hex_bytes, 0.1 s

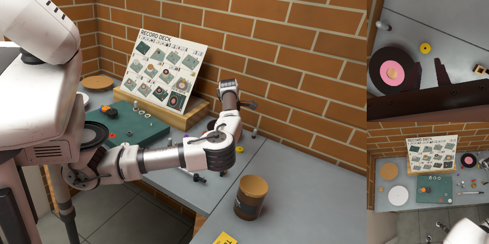R 272 609 933, 31 95 10, 3 9 -100, 28. Base. Camera 719, 4 52 85, 100 -8 0

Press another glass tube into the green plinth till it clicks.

8AD76787B83D853741BF2800800800
